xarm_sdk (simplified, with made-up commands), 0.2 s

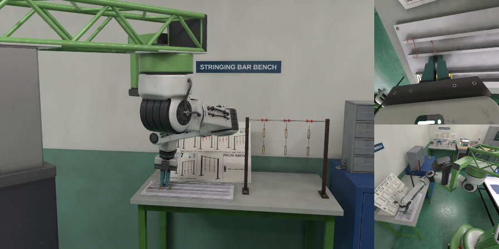R 717 456 844, -1 12 -99, 64 -76 -10, 10. Base. Camera -325 -743 1337, 69 71 -14, 71 -70 0
arm.set_servo_cartesian([716.8, 455.7, 843.9, -174.5, -3.8, 39.6])
arm.set_gripper_position(90)
base.move(0.0, 0.0, 0.0)

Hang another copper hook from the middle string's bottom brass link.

arm.set_servo_cartesian([716.2, 455.2, 844.5, -174.5, -3.7, 40.1])
arm.set_gripper_position(0)
